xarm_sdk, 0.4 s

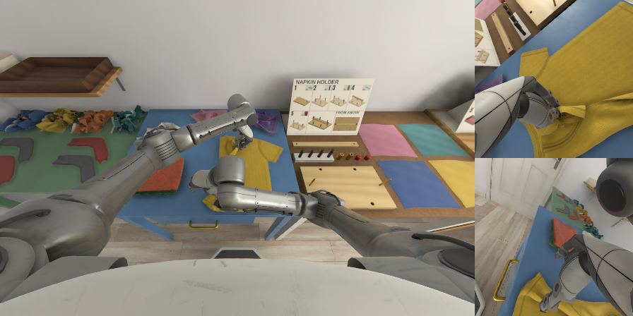R 374 125 871, 0 0 -100, 33 94 0, 62, tips 10 -4 134, 17 102 136, 7 47 80, -11 44 71. L 654 4 825, 0 50 -87, -1 87 50, 0, tips 20 -55 130, 27 -64 137, 6 -57 135, -12 -53 131. Base. Head 0 54. Camera 129 0 1450, 58 0 -81, 0 -100 0
right.set_servo_cartesian([374.4, 124.9, 871.2, 180.0, 0.0, 160.9])
right.set_gripper_position(509)
right.move_thumb(9.7, -3.6, 134.3)
right.move_index(16.6, 102.4, 135.7)
right.move_middle(7.0, 47.0, 80.3)
right.move_ring(-11.3, 43.6, 71.3)
left.set_servo_cartesian([653.7, 3.5, 824.6, 150.0, 0.0, -179.6])
left.set_gripper_position(0)
left.move_thumb(19.7, -55.1, 129.9)
left.move_index(26.9, -64.0, 137.0)
left.move_middle(5.6, -57.1, 134.6)
left.move_ring(-11.6, -52.7, 131.4)
base.move(0.0, 0.0, 0.0)
head.move(0.1, 54.0)

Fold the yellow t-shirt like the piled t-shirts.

right.set_servo_cartesian([375.2, 125.3, 866.3, 180.2, 0.4, 147.3])
right.set_gripper_position(445)
right.move_thumb(10.9, 2.5, 133.8)
right.move_index(16.2, 97.3, 135.2)
right.move_middle(7.1, 47.1, 80.5)
right.move_ring(-11.4, 43.6, 71.6)
left.move_thumb(22.7, -81.2, 113.7)
left.move_index(20.6, -35.8, 124.1)
left.move_middle(5.8, -46.1, 129.4)
left.move_ring(-11.6, -52.6, 131.4)
